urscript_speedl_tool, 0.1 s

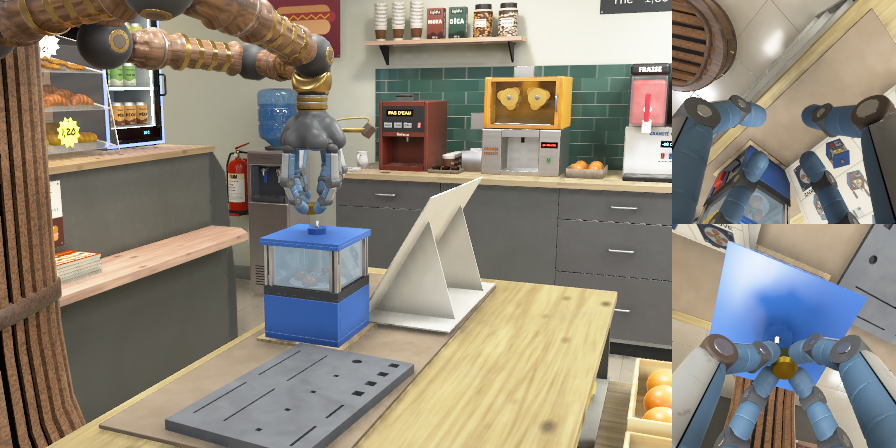R -47 220 1421, -1 100 -1, -75 -1 -66, 20, tips 0 -19 178, 19 1 178, -1 21 178, -21 0 178. L -54 235 1740, 0 100 0, 41 0 91, 56, tips 0 38 179, 38 0 179, 0 -38 179, -38 0 179. Base. Camera 493, 0 18 98, 100 1 0

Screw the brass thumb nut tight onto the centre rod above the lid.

speedl(in_tool([-0.008, -0.036, 0.020, 0.01, -0.04, -0.21]), a=5) # right
rq_move(248) # right
set_thumb([0.000, 0.000, 0.000]) # right
set_index([0.000, 0.000, 0.000]) # right
set_middle([0.000, 0.000, 0.000]) # right
set_ring([0.000, 0.000, 0.000]) # right
speedl(in_tool([0.000, 0.000, 0.000, 0.00, 0.00, 0.00]), a=5) # left
rq_move(182) # left
set_thumb([0.000, 0.000, 0.000]) # left
set_index([0.000, 0.000, 0.000]) # left
set_middle([0.000, 0.000, 0.000]) # left
set_ring([0.000, 0.000, 0.000]) # left
set_base([0.000, 0.000, 0.00])
